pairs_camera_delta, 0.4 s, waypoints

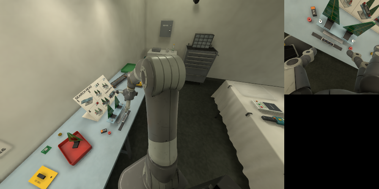R -138 85 813, -30 71 64, -16 -70 70, 98, tips 0 -61 176, 30 125 157, 0 60 179, -30 125 157. Camera 793, 0 -76 -65

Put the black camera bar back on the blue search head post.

position x=+4 y=+83 z=+66 rotation rx=-1.2 ry=+15.5 rz=+23.2 grip=+11 thumb thumb_x=+0 thumb_y=-6 thumb_z=+0 index index_x=+0 index_y=+1 index_z=+0 middle middle_x=+0 middle_y=+5 middle_z=+0 ring ring_x=+0 ring_y=+0 ring_z=+0
